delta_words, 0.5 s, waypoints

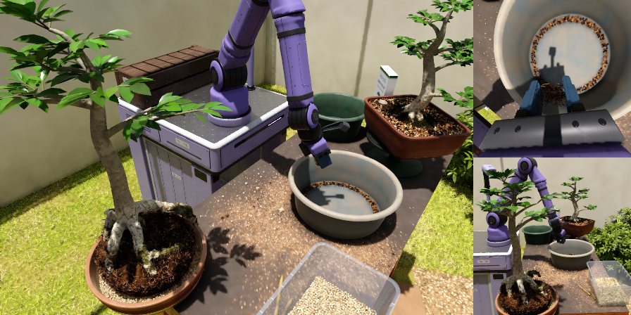R 275 601 857, 45 88 10, 19 1 -98, 37. Camera 788, -1 57 82, 100 1 0

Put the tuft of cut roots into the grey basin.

R right 62 down 95 near 26 tipnear 1 cw 7 close 2
